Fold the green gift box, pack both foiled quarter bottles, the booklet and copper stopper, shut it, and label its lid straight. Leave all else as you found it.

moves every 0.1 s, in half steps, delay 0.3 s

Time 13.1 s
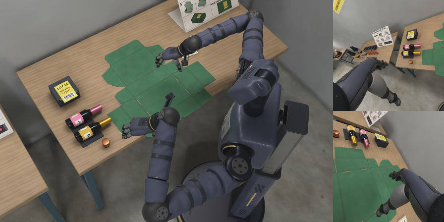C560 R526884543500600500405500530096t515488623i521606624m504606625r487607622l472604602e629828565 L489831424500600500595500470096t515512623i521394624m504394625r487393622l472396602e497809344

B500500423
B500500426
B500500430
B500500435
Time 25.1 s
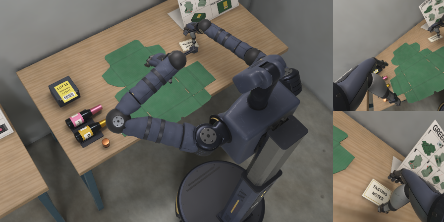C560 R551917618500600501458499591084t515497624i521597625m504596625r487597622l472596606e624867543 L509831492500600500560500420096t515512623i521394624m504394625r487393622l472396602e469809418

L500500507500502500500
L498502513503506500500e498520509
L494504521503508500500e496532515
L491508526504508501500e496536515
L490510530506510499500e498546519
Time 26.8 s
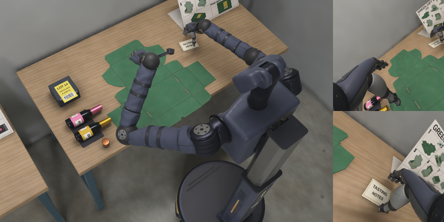C560 R551918618500600501458499591084t515497624i521597625m504596625r487597622l472596606e624867543 L487853512505599510548506413096t515512623i521394624m504394625r487393622l472396602e476857427

L446588472489490502500e539564475
L452586464487492500500e538556473
L461580463487492500500e534548475
L469568464490492500500e528538479
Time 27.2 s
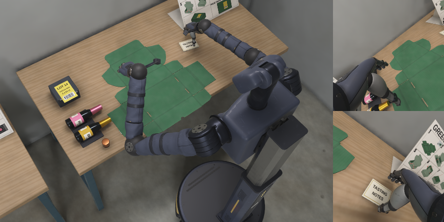C560 R551917618500600501458499591084t515497624i521597625m504596625r487597622l472596606e624867543 L473872508505600503555500416096t515512623i521394624m504394625r487393622l472396602e485873422

L476554469490494500500e523528482
L484540475492496501500e518518489
L492524484494498501500e510510493
hold
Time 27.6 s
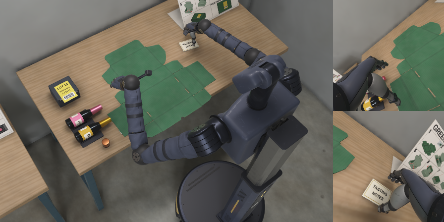C560 R551918618500600501458499591084t515497624i521597625m504596625r487597622l472596606e624868543 L466888500505600495559493420096t515512623i521394624m504394625r487393622l472396602e492882417

hold
hold
hold
hold
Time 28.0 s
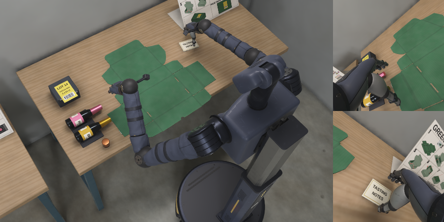C560 R551918618500600501458499591084t515497624i521597625m504596625r487597622l472596606e624868543 L465891498505600493560491420096t515512623i521394624m504394625r487393622l472396602e493883416

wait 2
R500500477498496499500t500494499i500506500m500507500r500506500l500506497 L499524504
R501500453498492499500t500491499i500507500m500510501r500507500l500508496 L496550509
R506500429497490498500m500509500r500507500 L492574511
R505498414494490498500i500503499r500505500e551526489 L490590513
R505500406492488497500 L492596514
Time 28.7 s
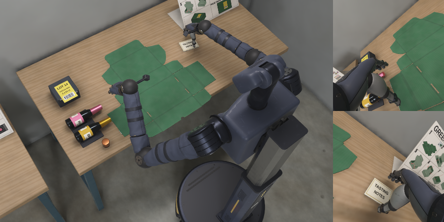C560 R551918613500600501455499590096t515492624i521602625m504602625r487602622l472601604e627870542 L464896499505600493560491420096t515512623i521394624m504394625r487393622l472396602e494885415

R505500404492488497500 L493594512503500500500
R504500402494488498500 L495578506
R504500405495488496500 L499556502
R506508409494488495500i500504499 L500528500
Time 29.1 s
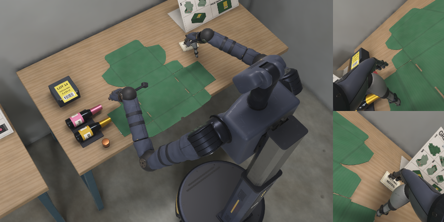C560 R553917593502600497448504585096t515488623i521602625m504607625r487607622l472604602e637876539 L462917502506600493560491420096t515512623i521394624m504394625r487393622l472396602e500890413

R504518418492488497500 L500508500
R502530451
R500538483498498499500
R500526497
